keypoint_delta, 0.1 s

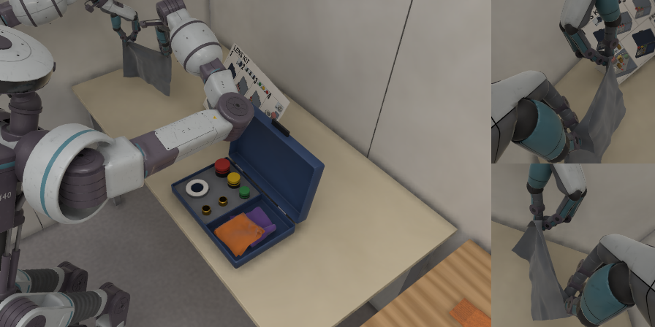R -286 993 1557, 0 100 -1, -29 1 96, 0, tips 22 52 151, 30 69 154, 6 65 153. L -444 995 1643, 0 100 0, -96 0 -29, 0, tips 21 -52 152, 30 -69 154, 6 -64 153. Base. Camera 1263, 1 72 70, 100 -2 0

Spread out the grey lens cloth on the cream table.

R501500500501500499501500499t502515494i499487495m500496498 L500500501499501500499501500t502484494i500513495m500502499
